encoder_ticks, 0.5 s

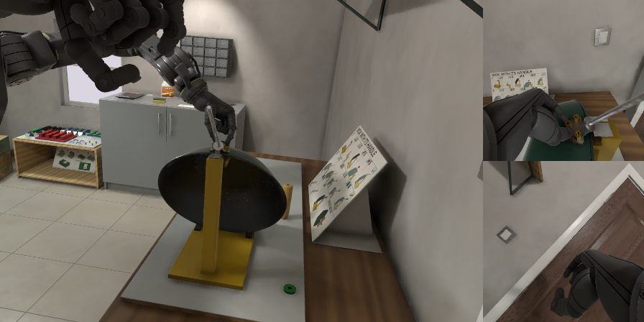R joints 84 63 -56 113 42 -65 50, 602 -279 509, 64 0 -77, 77 0 64, 11, tips 14 23 91, 14 56 92, 5 36 62, -8 34 55, -17 33 50. L joints 118 63 -120 116 60 -46 102, 565 217 316, 21 -49 -85, -92 -40 0, 3, tips 12 -28 104, 13 -51 105, 6 -37 58, -8 -34 51, -18 -34 46. Torso joints 785. Base. Camera 701 -531 538, -11 94 -33, 99 15 8
3006,2766,1415,3336,2524,1311,2619,11,14,23,91,14,56,92,5,36,62,-8,34,55,-17,33,50,3387,2763,678,3366,2736,1527,3210,3,12,-28,104,13,-51,105,6,-37,58,-8,-34,51,-18,-34,46,785,0,0,2048

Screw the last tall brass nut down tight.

3006,2767,1415,3336,2524,1311,2619,11,14,23,91,15,55,92,5,36,62,-8,34,55,-18,33,50,3384,2761,680,3369,2729,1520,3222,0,12,-32,104,13,-47,105,5,-37,62,-8,-34,54,-18,-33,50,785,0,0,2048
